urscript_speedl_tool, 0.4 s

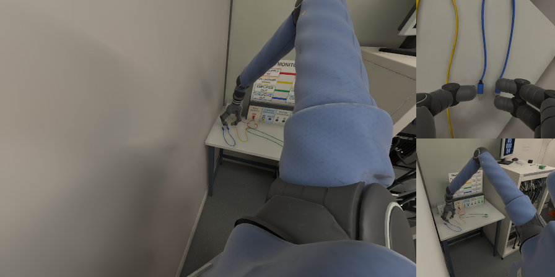R 158 611 877, -19 98 -3, -97 -19 -18, 27, tips 0 -25 158, 15 24 160, -15 24 160. Base. Head -39 40. Camera 662, 0 65 76, 100 0 0

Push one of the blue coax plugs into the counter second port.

speedl(in_tool([0.002, -0.002, 0.014, 0.00, 0.00, -0.01]), a=5)
rq_move(210)
set_thumb([0.000, 0.000, 0.000])
set_index([0.000, 0.000, 0.000])
set_middle([0.000, 0.000, 0.000])
set_base([0.000, 0.000, 0.000])
set_head([0.00, 0.00])
